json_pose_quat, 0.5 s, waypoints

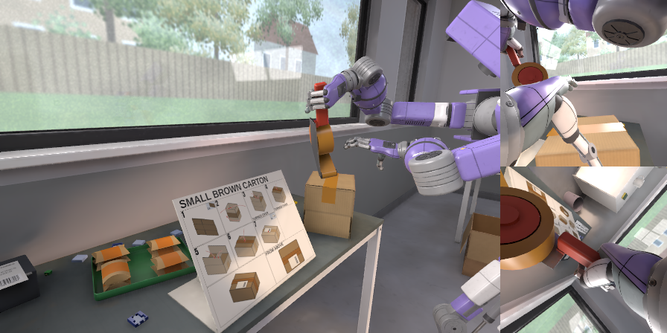R 668 -6 484, 96 -19 -20, 9 89 -44, 0, tips 35 66 101, 20 39 69, 5 37 67, -10 34 62. L 423 -219 285, 51 -57 -65, -82 -8 -57, 96, tips 15 36 106, 21 -130 107, 4 -130 108, -13 -131 105. Base. Camera 693 877 477, 14 -97 -22, -99 -15 2
{"right": {"position": [0.668, -0.006, 0.484], "rotation": [0.599, -0.101, 0.767, -0.206], "gripper": 0.000, "thumb": [0.035, 0.066, 0.101], "index": [0.020, 0.039, 0.069], "middle": [0.005, 0.037, 0.067], "ring": [-0.010, 0.034, 0.062]}, "left": {"position": [0.423, -0.219, 0.285], "rotation": [0.002, 0.604, -0.677, 0.420], "gripper": 0.096, "thumb": [0.015, 0.036, 0.106], "index": [0.021, -0.130, 0.107], "middle": [0.004, -0.130, 0.108], "ring": [-0.013, -0.131, 0.105]}, "base": [0.000, 0.000, 0.000]}

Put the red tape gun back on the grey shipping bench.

{"right": {"position": [0.677, -0.018, 0.514], "rotation": [0.588, -0.105, 0.792, -0.129], "thumb": [0.033, 0.068, 0.099], "index": [0.019, 0.047, 0.052], "middle": [0.005, 0.045, 0.062], "ring": [-0.011, 0.042, 0.048]}, "left": {"position": [0.457, -0.169, 0.322], "rotation": [-0.281, 0.554, -0.713, 0.325], "thumb": [0.015, 0.037, 0.106]}}
